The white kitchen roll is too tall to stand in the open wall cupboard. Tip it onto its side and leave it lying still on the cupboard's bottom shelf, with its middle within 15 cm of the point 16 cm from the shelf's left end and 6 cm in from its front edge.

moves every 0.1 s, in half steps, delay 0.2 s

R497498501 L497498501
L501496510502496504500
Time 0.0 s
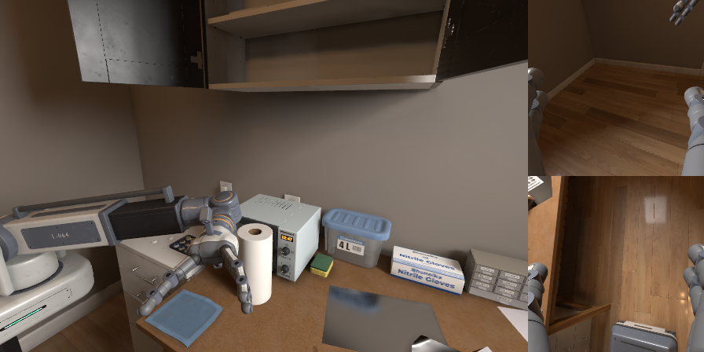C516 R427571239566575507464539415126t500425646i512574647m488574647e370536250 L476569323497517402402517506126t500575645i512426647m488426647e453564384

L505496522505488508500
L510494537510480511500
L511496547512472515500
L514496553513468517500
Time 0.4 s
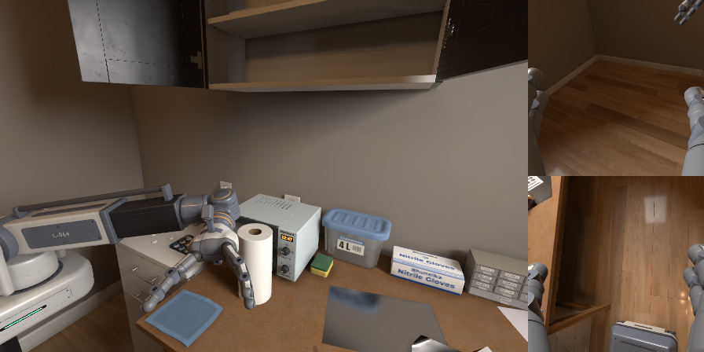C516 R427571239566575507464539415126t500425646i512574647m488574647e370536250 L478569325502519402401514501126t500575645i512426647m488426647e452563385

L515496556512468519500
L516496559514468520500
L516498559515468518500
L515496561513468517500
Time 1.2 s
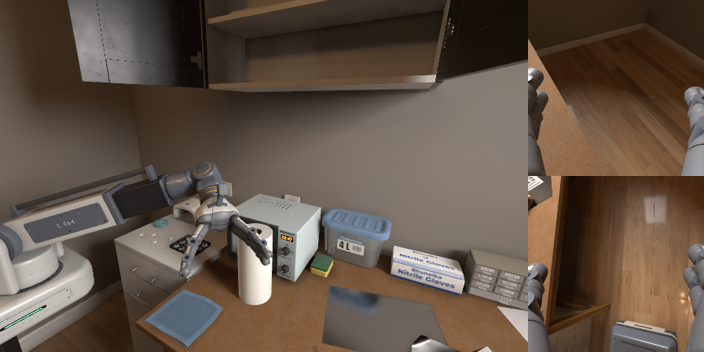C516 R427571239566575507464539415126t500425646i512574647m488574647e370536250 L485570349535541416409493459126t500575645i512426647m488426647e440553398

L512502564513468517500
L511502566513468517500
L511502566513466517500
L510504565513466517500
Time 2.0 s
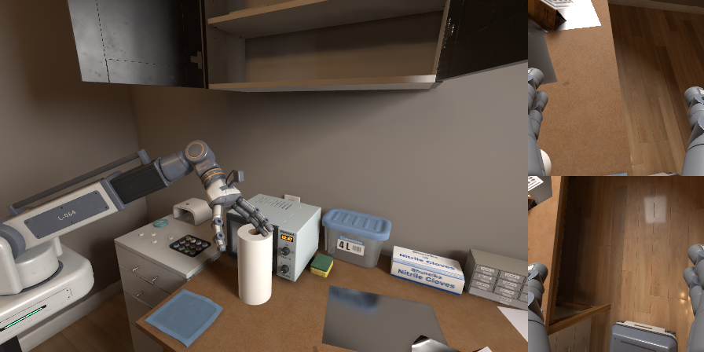C516 R427571239566575507464539415126t500425646i512574647m488574647e370536250 L491572376554564446441484421126t500575645i512426647m488426647e435544405

L506508567513468517500
L505510569513468517500
L505510569512466519500
L503512568512466519500
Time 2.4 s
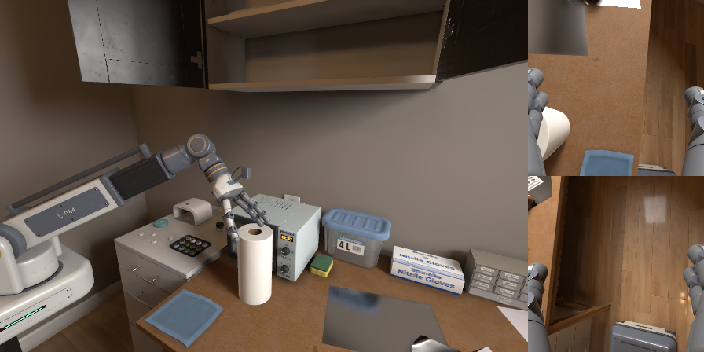C516 R427571239566575507464539415126t500425646i512574647m488574647e370536250 L492574388556574462460484410126t500575645i512426647m488426647e436540408

L501514567512468519500
L499516567513468517500
L499518567513466517500
L499520567512466519500
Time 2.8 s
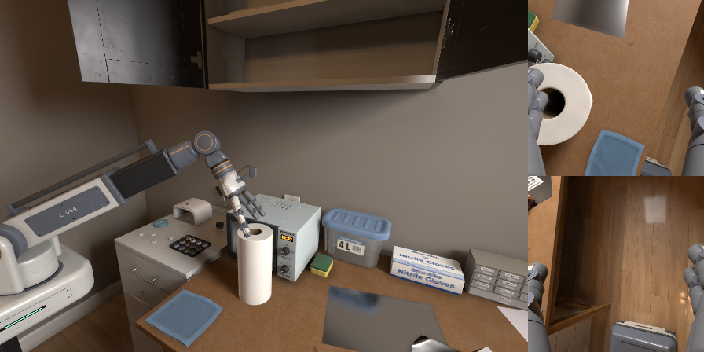C516 R427571239566575507464539415126t500425646i512574647m488574647e370536250 L493577404551584483487488402126t500575645i512426647m488426647e439537410

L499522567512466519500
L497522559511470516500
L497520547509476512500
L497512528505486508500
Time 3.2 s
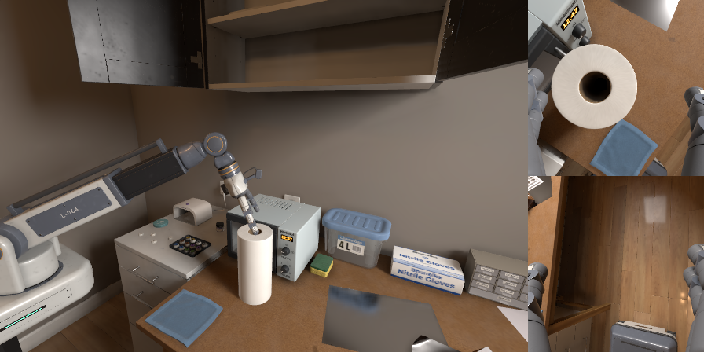C516 R427571239566575507464539415126t500425646i512574647m488574647e370536250 L493582419542591501511496401126t500575645i512426647m488426647e444537413

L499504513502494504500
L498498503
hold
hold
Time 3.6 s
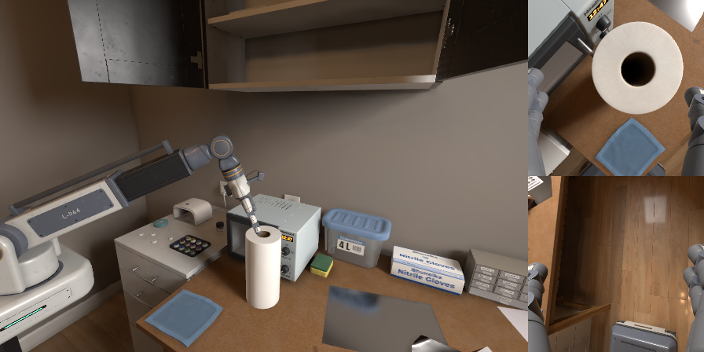C516 R427571239566575507464539415126t500425646i512574647m488574647e370536250 L492585424537593508520500402126t500575645i512426647m488426647e447539414

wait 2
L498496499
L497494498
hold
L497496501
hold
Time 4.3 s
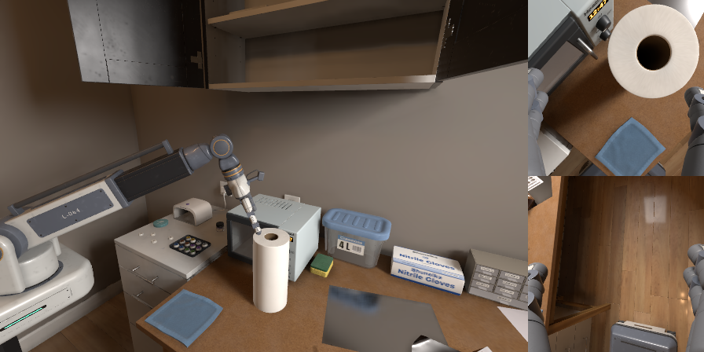C516 R427571239566575507464539415126t500425646i512574647m488574647e370536250 L492584424537593508520500402126t500575645i512426647m488426647e447538414

hold
L521496485
L546496472
L562498460
L561506462
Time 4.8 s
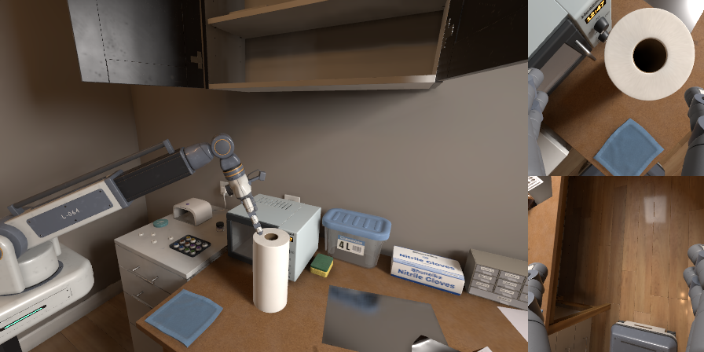C516 R427571239566575507464539415126t500425646i512574647m488574647e370536250 L495584422537593507520500402126t500575645i512426647m488426647e448538414

L547524473
L532544487
L517562496
L509566501
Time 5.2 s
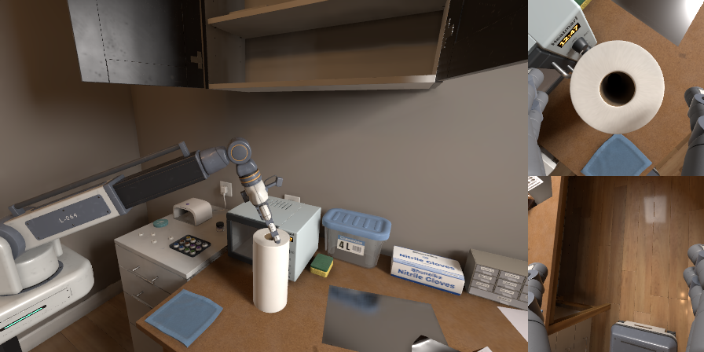C516 R427571239566575507464539415126t500425646i512574647m488574647e370536250 L505586416537593508520500402126t500575645i512426647m488426647e460539408

L503556502
L502540501
L500520500
hold
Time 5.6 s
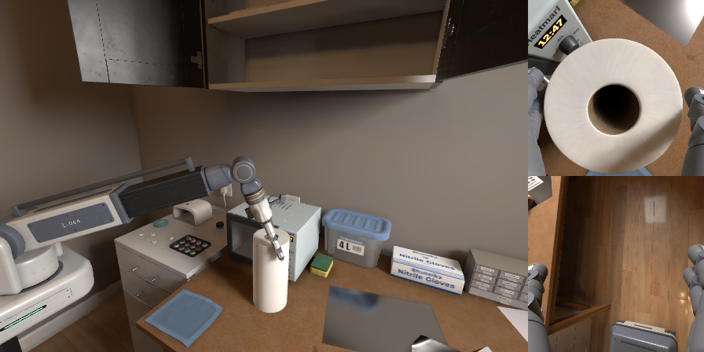C516 R427571239566575507464539415126t500425646i512574647m488574647e370536250 L508600415537593507520500402126t500575645i512426647m488426647e462550408

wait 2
Lt500495500i500505500
hold
Lt500495500i500505500
Lt500496500i500504500
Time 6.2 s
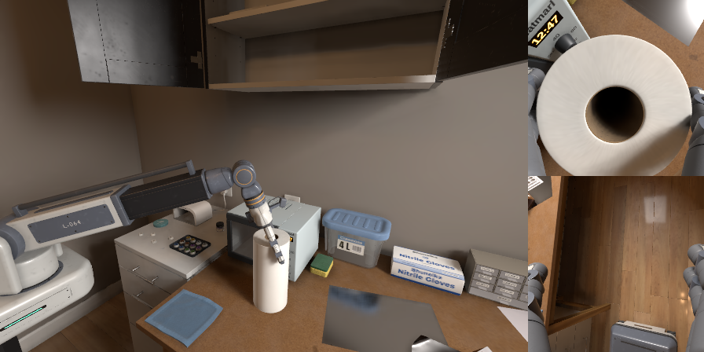C516 R427571239566575507464539415126t500425646i512574647m488574647e370536250 L509602415537593507520500402126t500572646i512429647m488426646e462552407

Lt500496500i500505500
hold
Lt500498500i500504500
Lt500498500i500504500
Li500504500
Lt500498500i500504500
Li500504500
Lt500498500i500504500
Li500504500
Lt500503500i500499500
Lt500494502i500506501m500507503
Lt500483502i500513501m500515504
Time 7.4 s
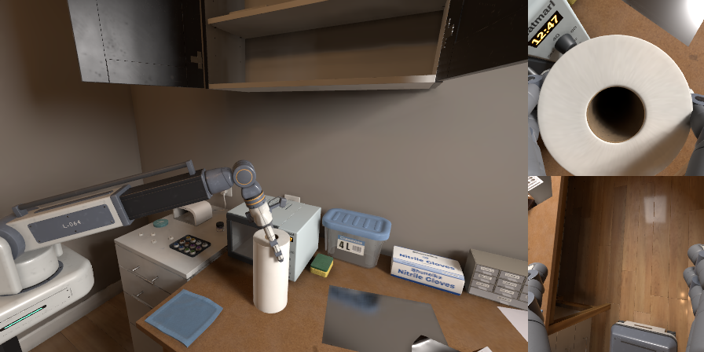C516 R427571239566575507464539415126t500425646i512574647m488574647e370536250 L509602415537593508520500402112t500563646i512443647m488426646e462552407

Lt500474502i500520501m500521505
Li500520500m500517504
Lt500477501i500522500m500513503
Lm500509502
